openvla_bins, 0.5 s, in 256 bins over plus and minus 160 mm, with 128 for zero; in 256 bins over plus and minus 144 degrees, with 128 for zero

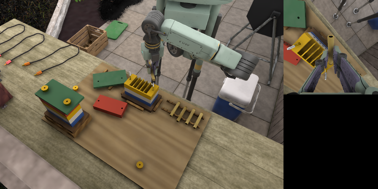R 46 -114 908, 2 58 81, 96 -23 14, 12. Base. Camera 824, 0 -61 -80

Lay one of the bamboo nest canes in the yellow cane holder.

85 132 132 124 147 156 1 128 128 128
